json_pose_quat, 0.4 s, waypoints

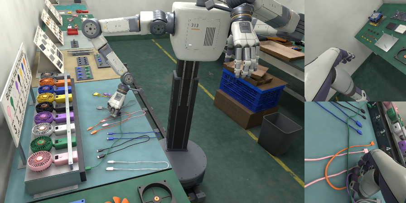R 211 -446 1, -8 -19 -98, 93 -37 0, 0, tips 18 39 108, 19 52 109, 6 44 74, -10 40 66, -21 39 60. L 607 -16 497, 0 0 -100, -100 0 0, 96, tips 15 12 123, 21 -106 124, 4 -106 125, -13 -107 122, -28 -104 102. Base. Camera 1285 -321 791, -84 6 -54, 4 100 5
{"right": {"position": [0.211, -0.446, 0.001], "rotation": [0.058, 0.823, 0.559, -0.087], "gripper": 0.000, "thumb": [0.018, 0.039, 0.108], "index": [0.019, 0.052, 0.109], "middle": [0.006, 0.044, 0.074], "ring": [-0.010, 0.040, 0.066], "little": [-0.021, 0.039, 0.060]}, "left": {"position": [0.607, -0.016, 0.497], "rotation": [0.000, 0.707, -0.707, 0.000], "gripper": 0.096, "thumb": [0.015, 0.012, 0.123], "index": [0.021, -0.106, 0.124], "middle": [0.004, -0.106, 0.125], "ring": [-0.013, -0.107, 0.122], "little": [-0.028, -0.104, 0.102]}, "base": [0.000, 0.000, 0.000]}

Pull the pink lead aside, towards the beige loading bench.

{"right": {"position": [0.208, -0.445, 0.006], "thumb": [0.019, 0.046, 0.103], "index": [0.020, 0.045, 0.103], "middle": [0.007, 0.044, 0.071], "ring": [-0.010, 0.040, 0.063], "little": [-0.020, 0.039, 0.056]}}
